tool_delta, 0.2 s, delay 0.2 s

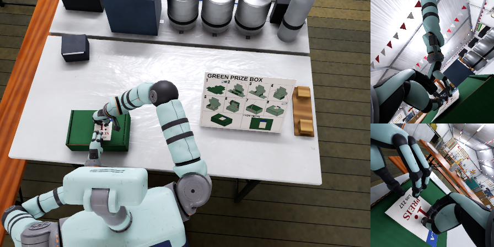R -334 1246 547, 0 100 0, -99 0 14, 8, tips 19 29 103, 17 49 103, 4 51 103. L -332 1222 474, 0 57 82, 5 82 -57, 19, tips 13 -23 104, 18 -55 105, 3 -55 105. Base. Camera 2111, 2 91 40, 100 -2 0

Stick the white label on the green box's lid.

R495501506501500498510t494494502i500505502m500502501 L495496495500500500501t500500500i500500500m500500500 B500500500
